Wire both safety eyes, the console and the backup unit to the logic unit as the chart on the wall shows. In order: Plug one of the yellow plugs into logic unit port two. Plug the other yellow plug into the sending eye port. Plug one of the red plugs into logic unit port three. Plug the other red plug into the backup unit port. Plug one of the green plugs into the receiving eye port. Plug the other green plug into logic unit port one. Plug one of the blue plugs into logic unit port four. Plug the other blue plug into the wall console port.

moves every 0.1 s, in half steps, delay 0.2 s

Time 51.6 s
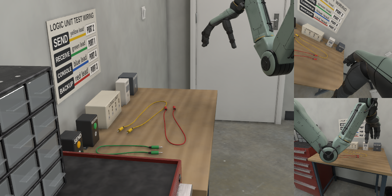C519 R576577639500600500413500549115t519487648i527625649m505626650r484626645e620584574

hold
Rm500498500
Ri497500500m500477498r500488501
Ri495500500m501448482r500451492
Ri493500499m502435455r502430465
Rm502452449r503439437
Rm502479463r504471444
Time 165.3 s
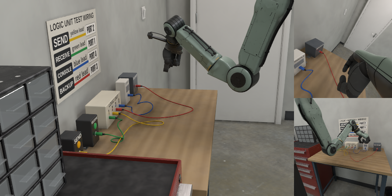C519 R517606635483599504523500597004t522540628i524573631m508552590r487548580e584593560

hold
hold
hold
hold
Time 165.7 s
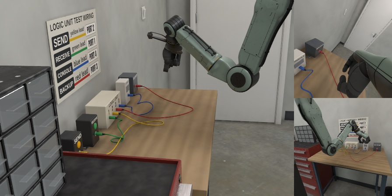C519 R517605635483599504523500597004t522540628i524573631m508552590r487548580e584593560

hold
hold
hold
hold
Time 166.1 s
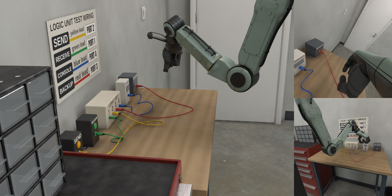C519 R517605635483599504523500597004t522540628i524573631m508552590r487548580e584593560

done
